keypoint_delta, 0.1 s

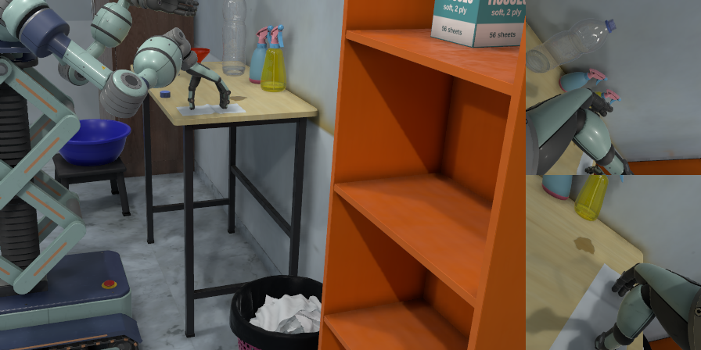R -150 487 1865, 2 100 0, 95 -2 31, 76, tips 15 1 124, 21 92 125, 4 93 125, -12 93 122. L -266 216 2170, 50 -13 -86, -83 -35 -43, 96, tips 15 12 123, 21 -106 124, 4 -106 125, -13 -107 122. Camera 1265, 1 35 93, 100 -3 0

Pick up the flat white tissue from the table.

R500506500504500501496500498t500500500i500501501m500500500r500500500 L500500500500500500500500500
